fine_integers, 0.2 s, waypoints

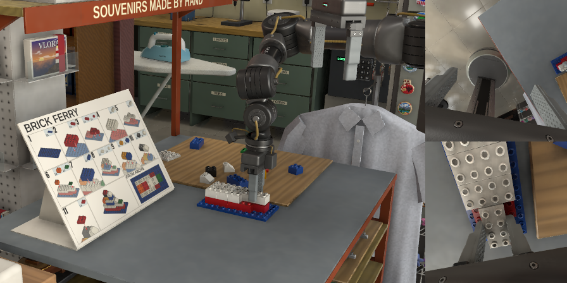R 425 -386 48, 0 0 -100, -69 -72 0, 30. L 457 5 447, 0 0 -100, 0 -100 0, 110. Base. Camera 992 965 639, -30 -91 -30, -95 30 3
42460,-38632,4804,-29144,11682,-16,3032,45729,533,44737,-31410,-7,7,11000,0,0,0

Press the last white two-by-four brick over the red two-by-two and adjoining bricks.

42468,-38645,3687,-29130,11685,-31,1833,45743,503,44724,-31410,-7,9,11000,-3,0,5
